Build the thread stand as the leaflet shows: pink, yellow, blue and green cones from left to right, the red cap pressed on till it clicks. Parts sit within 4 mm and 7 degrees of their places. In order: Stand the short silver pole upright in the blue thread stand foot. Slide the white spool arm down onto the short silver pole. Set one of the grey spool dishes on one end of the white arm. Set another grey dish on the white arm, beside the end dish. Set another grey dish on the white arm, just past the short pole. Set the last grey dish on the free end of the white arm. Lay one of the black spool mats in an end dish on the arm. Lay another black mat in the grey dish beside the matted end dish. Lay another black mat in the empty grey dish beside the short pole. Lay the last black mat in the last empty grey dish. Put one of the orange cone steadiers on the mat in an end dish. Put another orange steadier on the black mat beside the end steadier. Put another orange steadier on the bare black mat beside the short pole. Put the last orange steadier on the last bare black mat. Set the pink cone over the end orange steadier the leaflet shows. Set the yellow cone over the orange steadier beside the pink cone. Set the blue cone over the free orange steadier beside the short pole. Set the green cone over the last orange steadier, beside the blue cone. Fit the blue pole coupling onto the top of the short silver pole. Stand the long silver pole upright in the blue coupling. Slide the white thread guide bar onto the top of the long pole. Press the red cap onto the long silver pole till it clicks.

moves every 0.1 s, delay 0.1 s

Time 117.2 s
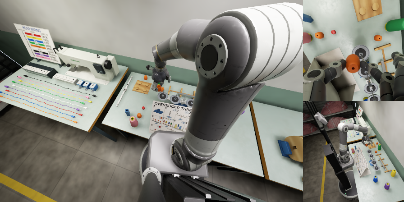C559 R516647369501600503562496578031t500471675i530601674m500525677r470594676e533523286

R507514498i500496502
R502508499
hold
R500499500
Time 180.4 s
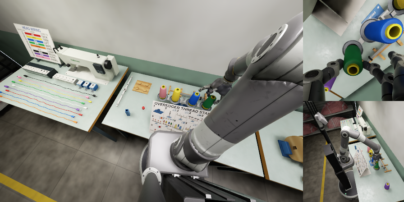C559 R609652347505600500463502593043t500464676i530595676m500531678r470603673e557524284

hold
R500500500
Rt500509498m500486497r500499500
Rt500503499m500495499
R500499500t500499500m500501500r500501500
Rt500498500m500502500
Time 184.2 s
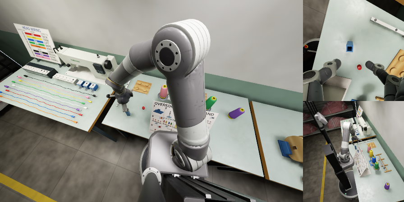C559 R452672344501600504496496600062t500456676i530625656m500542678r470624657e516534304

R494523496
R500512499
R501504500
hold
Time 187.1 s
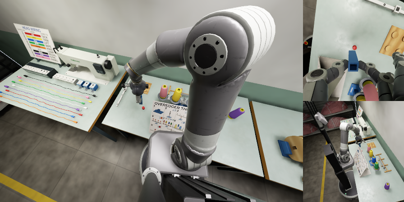C559 R485653354500600505507495600018t500477675i530603673m500519677r470600675e534523286

R550469504500505499500
R551471503499505500500t500519493i500500499r500499500
R552472501499505500500
R553473500500505499500i500499500m500472487r500499500
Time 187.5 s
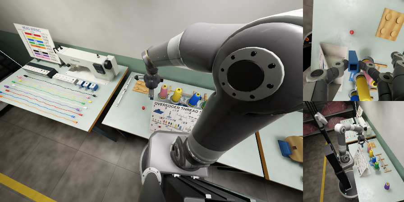C559 R505641356500600505513495599018t500477675i530601674m500519677r470598675e537521275

R553475499500504499500i500496502r500498501
R554477498499504499500i500495502r500497501
R556480498499505499500t500518493
R557484497500505499500i500497501m500473488
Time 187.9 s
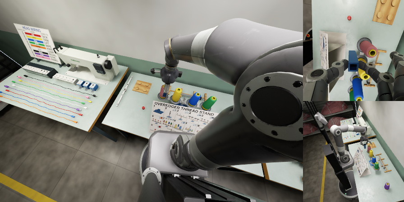C559 R531629355500600505521495598018t500477675i530597675m500519677r470595676e539520261

R557492496500505499500
R556501496499504499500
R547514497499504499500
R537526498500504499500
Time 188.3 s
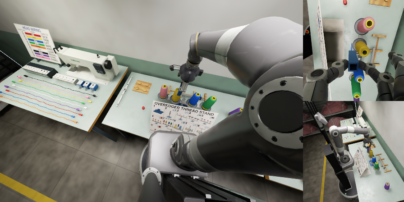C559 R555627353500600505527495596018t500477675i530595676m500519677r470594676e541520261

R525536499500503499500
R515540500
R506533500500501499500
R502523500
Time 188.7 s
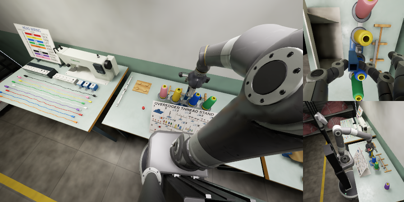C559 R565643352500600504531496595018t500477675i530595676m500519677r470594676e544520270

R500511500
hold
hold
hold
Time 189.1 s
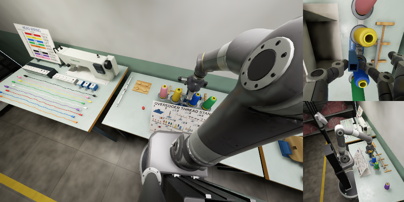C559 R565647352501600504531496595018t500477675i530595676m500519677r470594676e544520272

R503501508
R507503516
R508504520
R507503518
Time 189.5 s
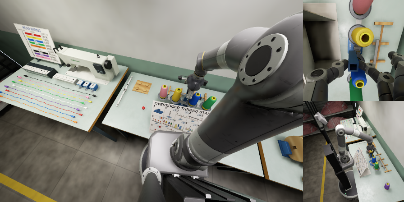C559 R567648356501600504531496595018t500477675i530595676m500519677r470594676e545521275

R504505510
R501508503
R500512499501500499500
R500515499
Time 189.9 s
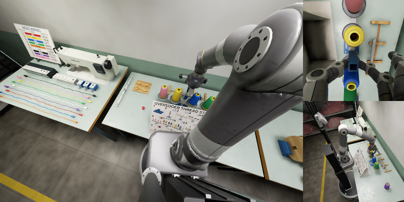C559 R569651360501600504531496595018t500477675i530595676m500519677r470594676e547522282

R499517499501500499500
R499518499501500499500
R499514499
R499510499
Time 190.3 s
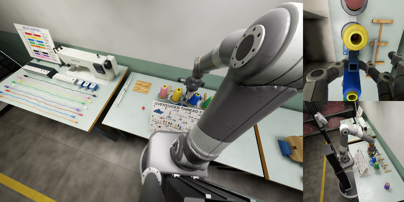C559 R568659360503600505531494595018t500477675i530595676m500519677r470594676e548523286

hold
R500501500
hold
hold
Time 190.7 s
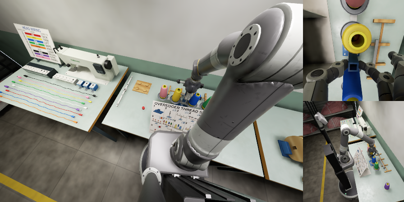C559 R568661360503600506531494595019t500477675i530595676m500519677r470594676e548524287

Rt500509497m500486495
R500499500t500501500m500499500
R500498500t500498500m500501500
R500497500t500497500m500502500
R500489500t500496499m500503499
R501480502t500492500i500508496m500509500r500509496
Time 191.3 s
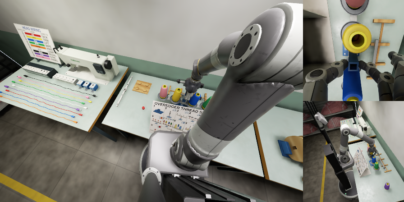C559 R568659360503600506531494595024t500474676i530595676m500522678r470594676e548523285

R504475509t500487500i500517491m500514500r500517491
R508474518t500490500i500517490r500520488
R512482529t500494500i500516489r500516489
R516494537500500500500i500514490r500514490
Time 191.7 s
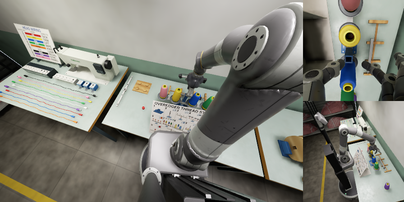C559 R571648366503600506531494595048t500463676i530611667m500534678r470612667e548523285

R522509541502500502500r500510492
R527520540504500505500i500506495r500506495
R533530532507499509500i500502498e534519533
R537537522509499512500t500499500i500502498r500504496
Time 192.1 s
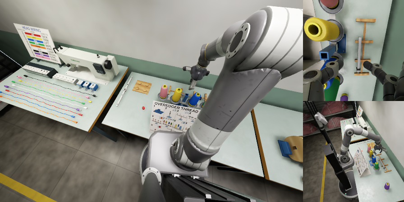C559 R581654383497600509531492595050t500462676i530622659m500536678r470621660e558530301

R540540510509500513500i500504496
R540542502509500513500
R537545495510501513500r500505496
R531547490510501512500i500503497
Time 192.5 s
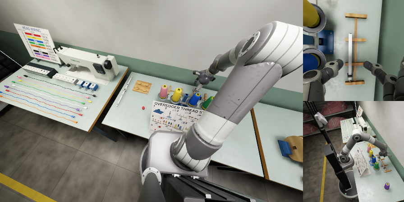C559 R597672387478595520532487594051t500462676i530622660m500536678r470622660e581542307

R520546491508501510500r500503497
R508543494506501508500i500503497
R499533497
R495521499
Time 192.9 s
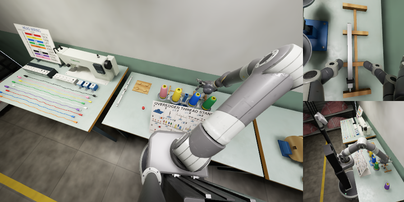C559 R604691384465589530535483592051t500462676i530621660m500536678r470625656e598554307

R495510500i500503497
hold
hold
Ri500503497
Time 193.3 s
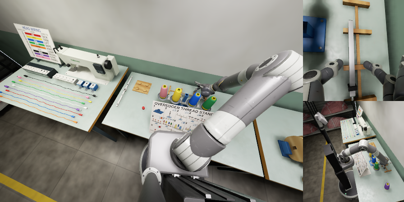C559 R603695384466589530535482592051t500462676i530620661m500536678r470625656e599556308

R499502500t500504500i500505495m500497500
R494512502t500511500m500489500
R489521504t500511500m500489500
R490521504t500511500m500489500
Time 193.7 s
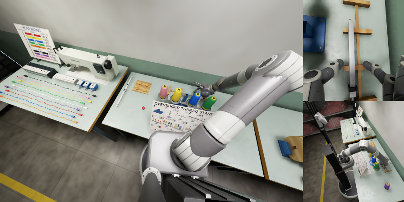C559 R602697385466589530535482592044t500465676i530619662m500532678r470625656e600557309

R493514503t500511500m500489500
R497507501t500511500m500489500
Rt500503499i500505496m500495498r500499501
Rt500512496i500502498m500483493r500494505
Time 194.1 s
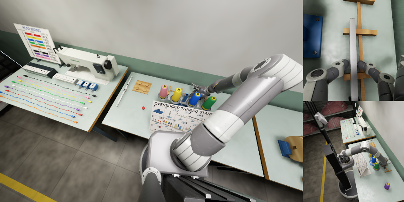C559 R598704386466589530535482592014t500479676i530619662m500517678r470625656e602561312

R500500499t500521491i500499501m500470485r500493506
Rt500527487i500494505m500463479r500493506
R500498500i500493505m500464480r500492506
R500489500i500493505r500492506
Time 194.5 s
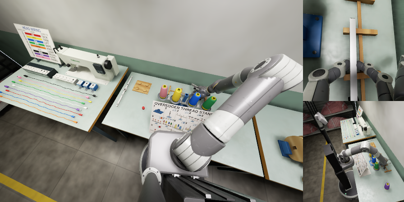C559 R598704386466589530535482592009t500482675i530616664m500514676r470618663e602561312

R500477500i500495504r500492506
R500462499i500493504r500492505
R499450499r500492505
R498443498499500499500i500495503r500492505
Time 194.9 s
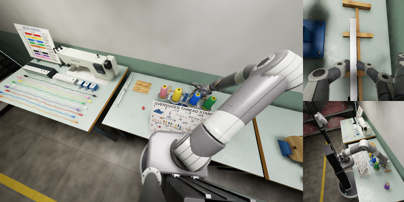C559 R598691385466589531536482592009t500482675i530607671m500514676r470608670e595551307

R497439497498500496500i500494503r500492504
R495439496497500489500e458461475
R492440494494500482500e449462474
R490442493493500477500i500496502r500495502e441466476
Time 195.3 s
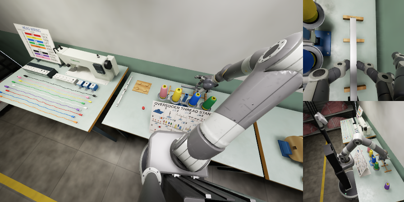C559 R597669384474592529534481592009t500482675i530601674m500514676r470599674e582538300

R488444492493500475500i500495502e440472476
R485445489492501475500e446478474
R482445487491501474500
R477447484491500473500
